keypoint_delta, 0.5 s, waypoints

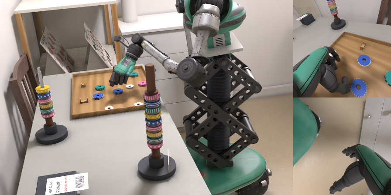R 286 942 2113, 69 70 -18, -59 68 43, 96, tips 15 -12 123, 21 106 124, 4 106 125, -13 107 122, -28 104 102. L -183 632 1560, -33 93 15, 42 0 91, 30, tips 16 -16 107, 16 -78 107, 6 -44 74, -10 -40 65, -22 -39 59. Base. Camera 1460, -3 41 91, 100 7 0

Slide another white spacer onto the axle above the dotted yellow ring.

R500500500t500500500i500500500r500500500 L550546607505500506499500498t500500500i500500500m500500500r500500501l500500500 B500500500
